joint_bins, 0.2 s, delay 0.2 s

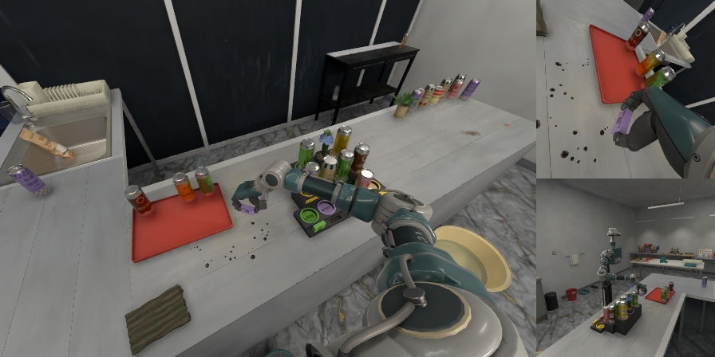R joints 38 51 -51 93 70 -50 -18, 554 -184 92, 1 -1 -100, 69 72 0, 45, tips 15 15 124, 24 76 125, 6 76 125, -10 42 56, -22 41 51. Torso joints 893. Base. Head -28 46. Camera 125 -43 716, 61 -32 -72, -47 -88 0

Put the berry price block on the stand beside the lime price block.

116 145 138 122 165 120 75 80 128 128 128 128 128 128 128 128 128 128 128 128 128 128 128 128 128 128 128 128 128
